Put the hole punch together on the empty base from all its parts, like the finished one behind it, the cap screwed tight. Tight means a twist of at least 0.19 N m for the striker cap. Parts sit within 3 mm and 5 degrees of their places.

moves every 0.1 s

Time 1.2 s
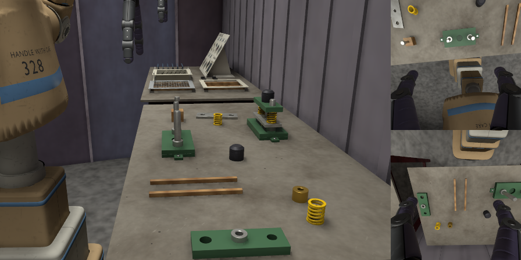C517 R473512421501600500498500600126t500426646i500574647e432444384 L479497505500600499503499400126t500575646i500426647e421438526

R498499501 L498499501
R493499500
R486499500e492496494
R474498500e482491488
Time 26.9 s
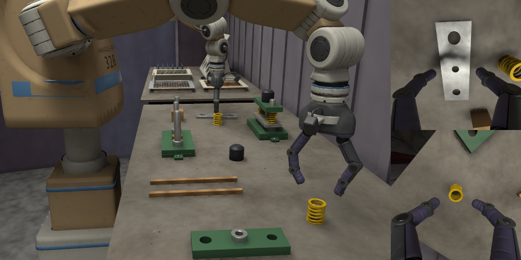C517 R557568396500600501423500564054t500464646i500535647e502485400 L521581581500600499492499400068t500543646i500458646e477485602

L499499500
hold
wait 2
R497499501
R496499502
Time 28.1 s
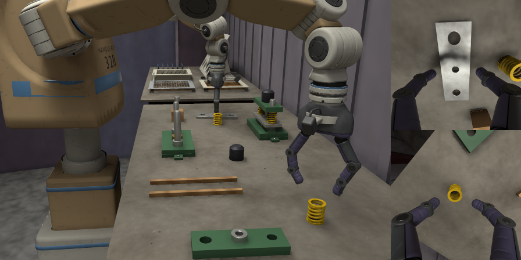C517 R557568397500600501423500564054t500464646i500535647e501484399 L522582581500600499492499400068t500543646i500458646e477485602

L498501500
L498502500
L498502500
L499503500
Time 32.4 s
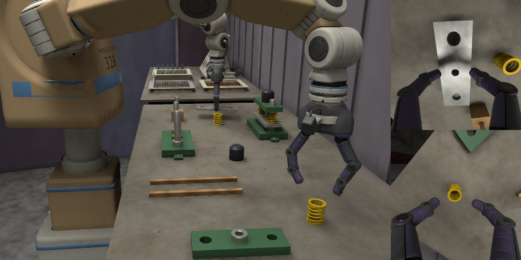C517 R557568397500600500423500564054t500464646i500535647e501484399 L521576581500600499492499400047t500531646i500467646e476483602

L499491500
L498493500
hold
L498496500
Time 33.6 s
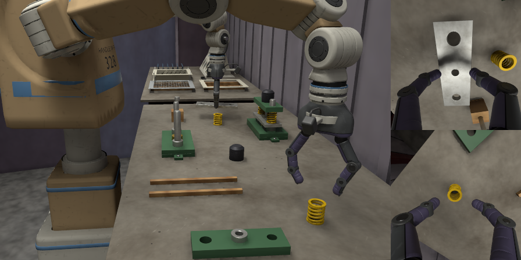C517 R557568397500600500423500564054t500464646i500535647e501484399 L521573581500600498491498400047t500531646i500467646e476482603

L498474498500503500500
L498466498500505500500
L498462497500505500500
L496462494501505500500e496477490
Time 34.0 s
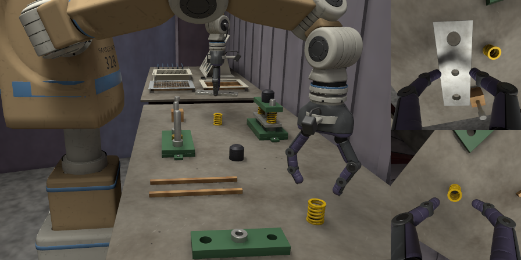C517 R557568397500600500423500564054t500464646i500535647e501484399 L521560580500600498485498401047t500531646i500467646e473475602

L494463489501506500500
L492468484500508500500
L491475480500511500500e498482487
L489482478500513501500e498481485
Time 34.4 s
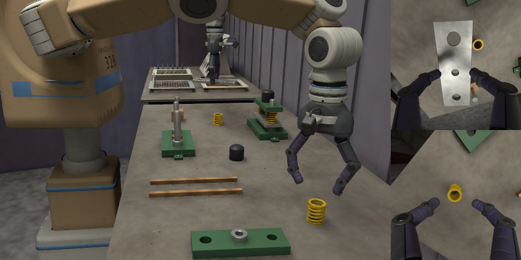C517 R557568397500600501423500564054t500464646i500535647e501484399 L518549573500600499472499404047t500531646i500467646e471466599

L488487475500514501500
L487491472500515500500
L487494471499514500500e502493488
L486496470499514500500
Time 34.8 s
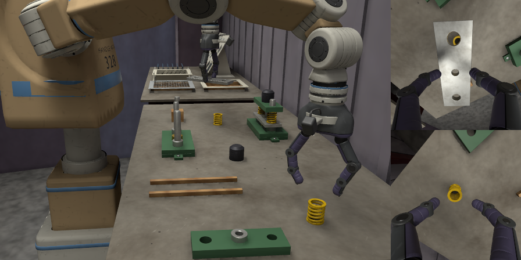C517 R557568397500600501423500564054t500464646i500535647e501484399 L513547562499600499453499412047t500531646i500467646e470461594

L485497469500514500500
L485497466500515500500
L485496466499515500500
L486496467499515500500
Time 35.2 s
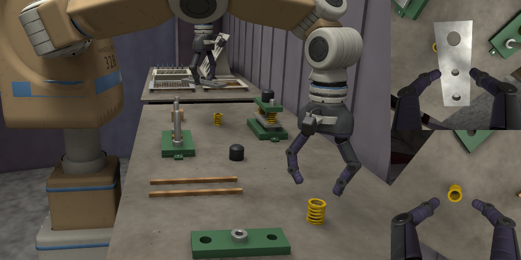C517 R557568397500600501423500564054t500464646i500535647e501484399 L508547548500600499435499424047t500531646i500467646e472459588

L486496469499515500500
L486497469500515500500
L486497468500515500500
L487497468500514500500
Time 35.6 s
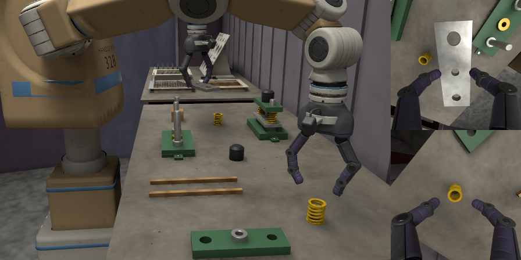C517 R557568397500600501423500564054t500464646i500535647e501484399 L502547534500600500420499440047t500531646i500467646e474458580

L487496469499514501500
L486496469499515501500
L485497470499515500500
L485498470500515500500
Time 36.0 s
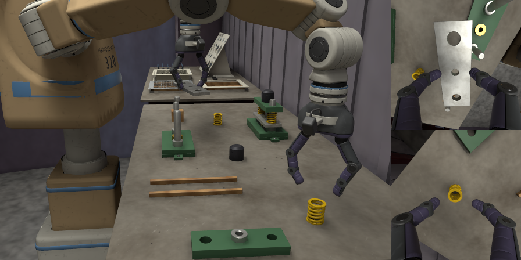C517 R557568397500600501423500564054t500464646i500535647e501484399 L497546521499600500409499458047t500531646i500467646e475457571

L485497471500514500500
L485496470499514500500
L485499470499515500500t500482493i500522490e498497474
L486500471499515500500t500484494i500517494
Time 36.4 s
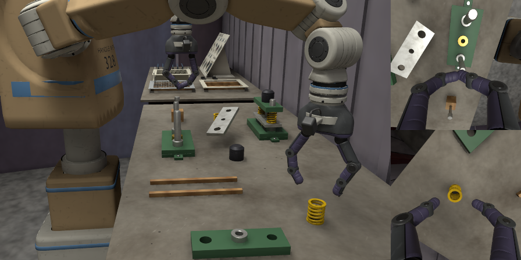C517 R557568397500600501423500564054t500464646i500535647e501484399 L491546508499600500402499478000t500509640i500498637e475455560

L502498509500496500500t500508507i500488511
Lt500505505i500490509
L504499516t500501504i500493507
Lt500495501i500500502
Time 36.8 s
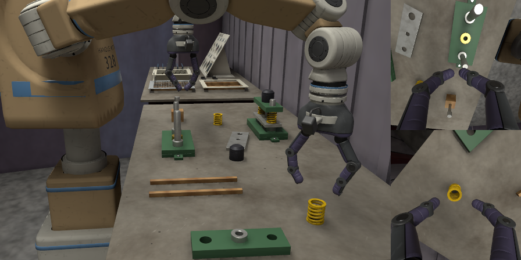C517 R557568397500600500423500564054t500464646i500535647e501484400 L493546513499600500404499472006t500512646i500490646e475455562

Lt500494500i500504500
R497498501t500492500i500508500 L499499500t500509500i500491500
R496495506500499500500 L500499504500499500500t500523500i500477500
R494491513501498499500 L502499508500498500500t500526500i500473500
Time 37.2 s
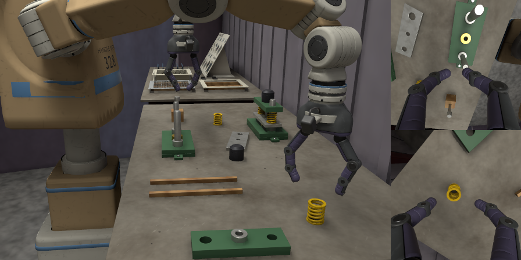C517 R556567398500600501423500563067t500458646i500542647e501484399 L493546513499600500404499471029t500524647i500479647e475455562

R491486523502497498500 L505499512500496500500
R488483531502496498500i500501500 L508499515500494500500
R486480536502494499500 L510499519500493499500
R486480539503494499500 L511499521500493499500t500501500
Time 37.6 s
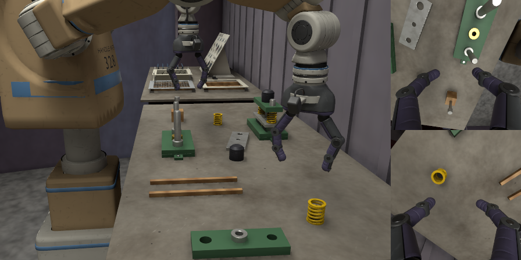C517 R553560411503600504418500558070t500456646i500543647e498478396 L497546519499600500407499463055t500536646i500464646e475456566

R485482543503494499500 L511499522500493500500
R485487544504494499500 L511499521500493500500
R486491544504494499500 L511499521500493499500
R487494543504494499500 L511499521500493499500
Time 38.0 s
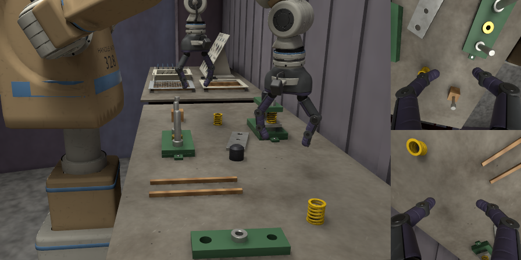C517 R548556429505600508414500551070t500456646i500543647e497475397 L503546528499600499411499454055t500536646i500464646e475457572

R488498545504494499500 L511499521500493500500
R489500545504494499500 L510499521500493500500
R490500545504494499500e506500518 L510499521500492499500
R490500545504493499500 L510500521501492499500
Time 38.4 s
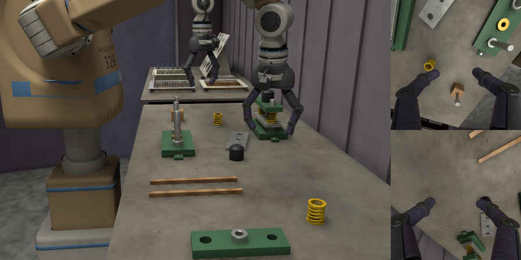C517 R544556448506599514410499543070t500456646i500543647e499475402 L508546536499600499417499444055t500536646i500464646e475457578

R489500545504493498500 L510502521501492500500
R488500544504494498500 L509504519500492500500
R489500544504495499500 L509505517500492499500
R489500544504494499500 L509506517500493499500
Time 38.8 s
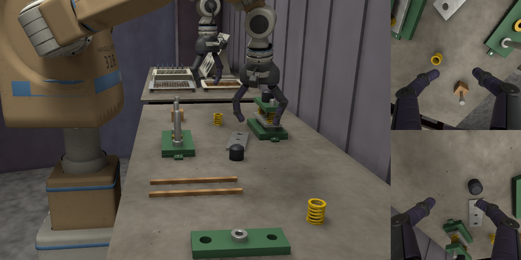C517 R540557466506598519406499535070t500456646i500543647e501475410 L512548544500600499424499435055t500536646i500464646e475459581

R489501544504494499500 L509508517500495500500
R489501544504494498500 L509511517500497500500
R490501544504494498500 L508514514501498500500
R491501543504494498500 L507516512501497499500
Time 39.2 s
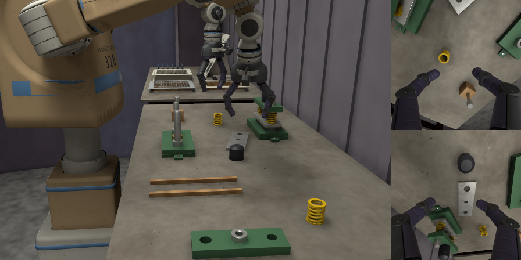C517 R537557485506597525404500527070t500456646i500543647e503477421 L516554550499600500427499432056t500536646i500464646e476463584

R491505544505494499500e500506531 L507517510500497499500
R491511541504494499500 L506517510
R493520535 L505517509500498500500
R494527529501499499500 L505517508
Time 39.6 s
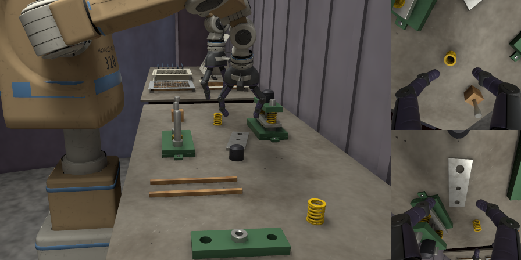C517 R534564501505596528402499520070t500456646i500543647e503481433 L519561554499600499429499429056t500536646i500464646e479468586

R496530522 L504516507500498499500
R497526515 L503513506500498499500
R498518509 L501508504
R498510504 L500504502
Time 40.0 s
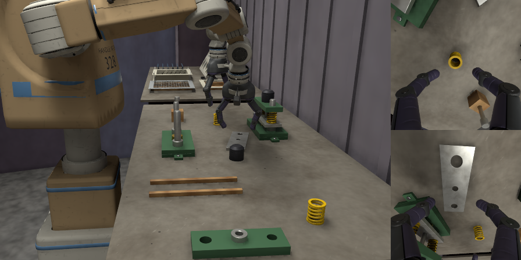C517 R534574508506596529402500520070t500456646i500543647e503489441 L521567557500600499431499428056t500536646i500464646e480472587

hold
hold
R499498499 L499498499
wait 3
R500499498
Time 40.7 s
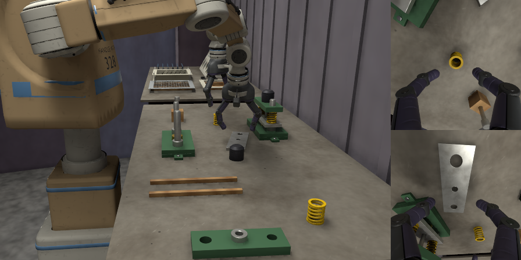C517 R534574508506596529402500520070t500456646i500543647e504490442 L521567557500600499431499428056t500536646i500464646e480472587

L499499498
hold
hold
L498498499
hold
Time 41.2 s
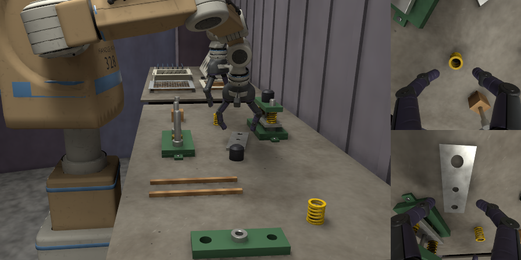C517 R534575508506596529402500520070t500456646i500543647e504490442 L521567557500600499431499428056t500536646i500464646e480472587

R499499498
R499501498
R499505499
R499509499
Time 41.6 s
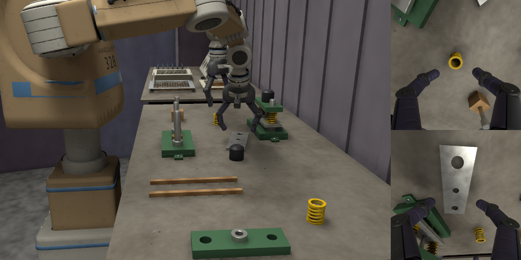C517 R534576508506596529402500520070t500456646i500543647e504490442 L521567557500600499431499428056t500536646i500464646e480472587

R499511499501501500500
R499511498
R499509498
R499505498
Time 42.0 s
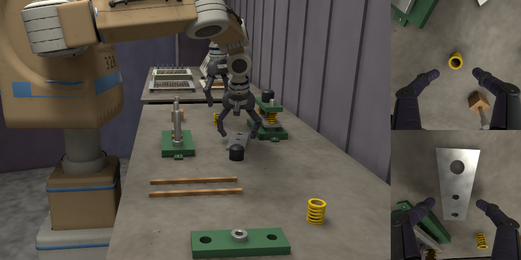C517 R534581508506595530402500521070t500456646i500543647e504494441 L521567557500600499431499428056t500536646i500464646e480472587

R499502499
hold
hold
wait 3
R499500499
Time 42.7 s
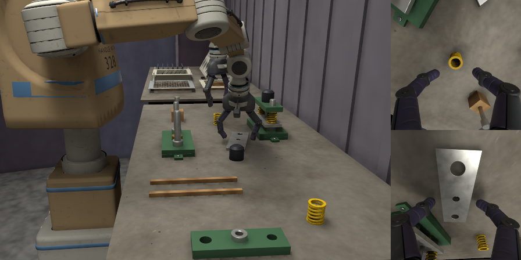C517 R534581508506595530402500521070t500456646i500543647e504494441 L521567557500600499431499428056t500536646i500464646e480472587

R499501499
R498503499
R498503499
R498503498
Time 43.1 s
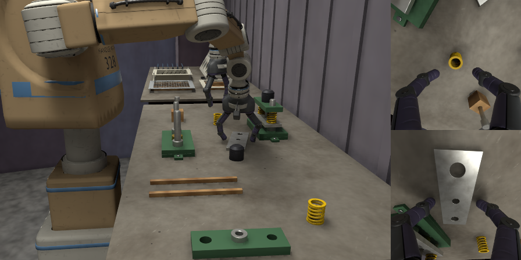C517 R534583508506595530402500521070t500456646i500543647e504495442 L521567557500600499431499428056t500536646i500464646e480472587

R499502498
R499501498
R499501499
hold
R499499499
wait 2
